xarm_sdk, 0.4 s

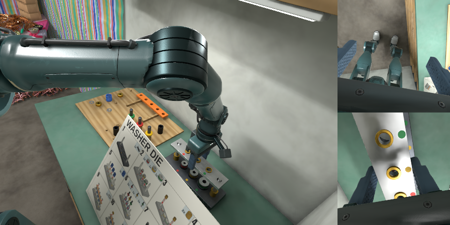R 68 -695 100, 1 0 -100, -43 90 0, 52. L 457 -16 438, 0 0 -100, 0 -100 0, 110. Base. Camera -308 -421 637, 74 -28 -62, -26 -96 12
right.set_servo_cartesian([68.4, -695.4, 100.1, -179.8, 0.3, -154.3])
right.set_gripper_position(401)
left.set_servo_cartesian([457.1, -15.8, 438.1, -180.0, 0.0, 0.1])
left.set_gripper_position(850)
base.move(0.0, 0.0, 0.0)

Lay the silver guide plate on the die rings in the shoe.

right.set_servo_cartesian([68.4, -694.7, 69.9, -179.8, 0.2, -154.3])
right.set_gripper_position(322)
left.set_servo_cartesian([457.0, -15.0, 438.1, -180.0, 0.0, 0.1])
base.move(0.1, 0.0, 0.0)
